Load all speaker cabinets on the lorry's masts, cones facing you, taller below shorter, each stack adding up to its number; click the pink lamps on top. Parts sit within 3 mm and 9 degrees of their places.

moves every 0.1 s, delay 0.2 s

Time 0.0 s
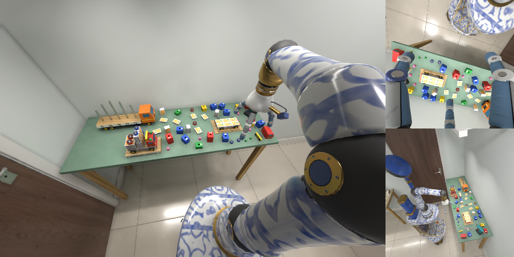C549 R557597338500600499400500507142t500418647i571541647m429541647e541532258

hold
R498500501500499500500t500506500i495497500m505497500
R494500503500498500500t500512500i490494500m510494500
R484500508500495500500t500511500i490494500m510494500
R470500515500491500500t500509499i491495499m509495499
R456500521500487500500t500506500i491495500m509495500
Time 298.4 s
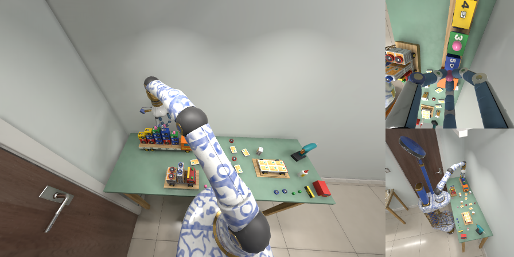C549 R458642378506599492539505592012t500486645i512507645m488507645e499572316

R500500500
hold
R500502500
R500504500
R499505501
R499505501
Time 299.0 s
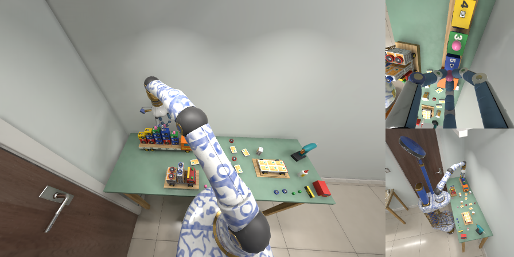C549 R458642378506599492540505592012t500486645i512507645m488507645e499572316

R499505501
R499505500
R499505500
R499505500
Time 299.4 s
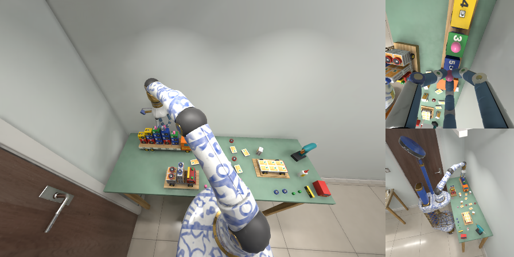C549 R457645379506599492540505592012t500486645i512507645m488507645e498573317

R500505500
R500505500
R500504500
R500504500
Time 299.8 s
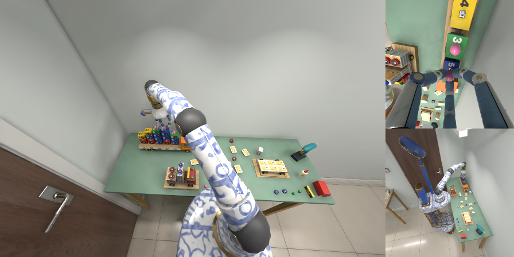C549 R457647379506599492540505592012t500486645i512507645m488507645e498574317

R500504500
R501504500
R500499500t500513493i484489489m517491490
hold
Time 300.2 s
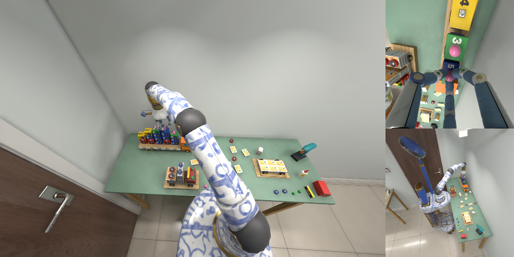C549 R457649379506599492540505592011t500486645i512507645m488507645e498574317

hold
hold
hold
hold
